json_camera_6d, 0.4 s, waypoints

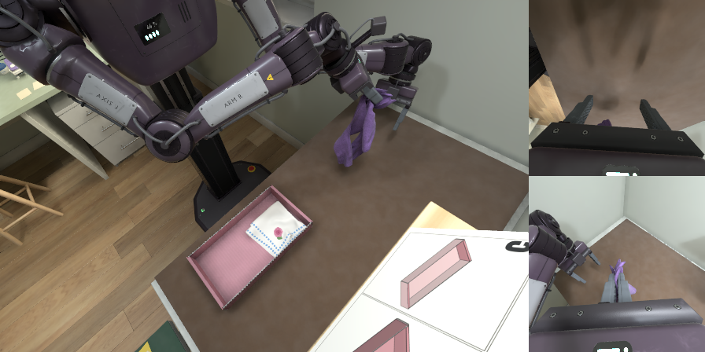R 262 -189 583, 76 36 53, 1 82 -58, 4. L 380 -179 802, -16 80 57, 80 45 -41, 85. Base. Camera 736, -14 -52 -84
{"right": {"position": [0.262, -0.189, 0.583], "rotation": [0.644, -0.449, -0.619, 0.013, 0.815, -0.579], "gripper": 0.004}, "left": {"position": [0.380, -0.179, 0.802], "rotation": [0.583, -0.393, 0.711, 0.797, 0.446, -0.407], "gripper": 0.085}, "base": [0.000, 0.000, 0.000]}

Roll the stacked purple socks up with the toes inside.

{"right": {"position": [0.261, -0.187, 0.579], "rotation": [0.625, -0.457, -0.633, 0.011, 0.816, -0.578], "gripper": 0.000}, "left": {"position": [0.380, -0.179, 0.803], "rotation": [0.583, -0.393, 0.711, 0.797, 0.446, -0.407], "gripper": 0.085}, "base": [0.000, 0.000, 0.000]}
